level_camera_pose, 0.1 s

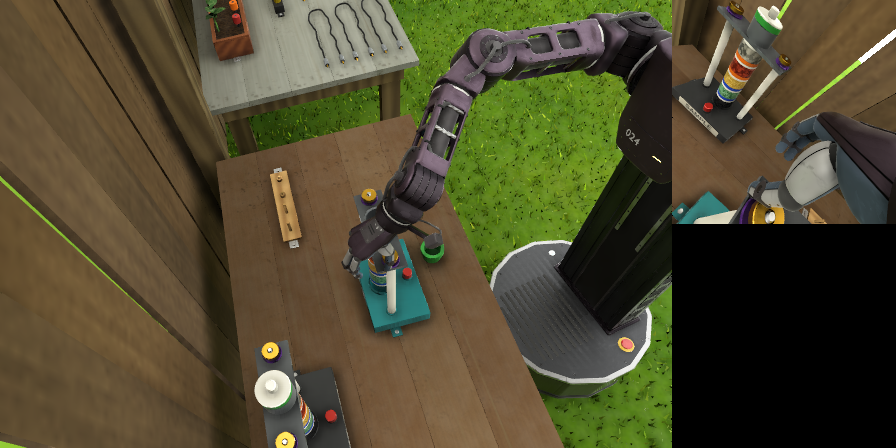R -19 805 429, 1 100 0, -94 1 -33, 41, tips 25 11 104, 20 65 105, 5 65 105, -9 34 55, -18 33 50. Base. Camera 1099, -9 83 55, 99 10 0
R495701357501600500406501467041t500500500i500500500m500500500r500500500l500500500 B500500500

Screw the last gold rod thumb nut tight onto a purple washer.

R493701363500600500405500467039t489502500
